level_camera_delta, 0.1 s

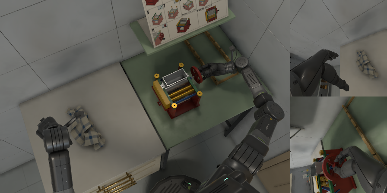R 251 1214 687, -89 2 -45, -32 67 67, 13, tips 16 32 124, 24 59 126, 7 60 125, -10 43 56, -22 42 51. L -358 941 285, 0 100 0, 74 0 -67, 96, tips 15 12 123, 21 -106 124, 4 -106 125, -13 -107 122, -28 -104 102. Base. Camera 1329, -3 91 42, 100 3 0

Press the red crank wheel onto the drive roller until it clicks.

R499503494494503500488t504528489i497484494m499489495r500500500l500500500 L500500500500500500500t500500500 B500500500
